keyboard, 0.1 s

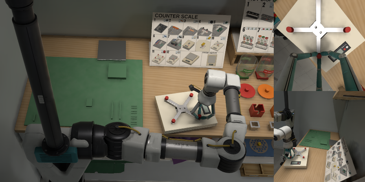R 367 1317 816, 0 100 0, 89 0 45, 12, tips 0 -13 198, 10 5 198, -11 5 198. Base. Camera 2161, 4 81 59, 100 -5 0

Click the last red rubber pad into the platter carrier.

> r5 x12
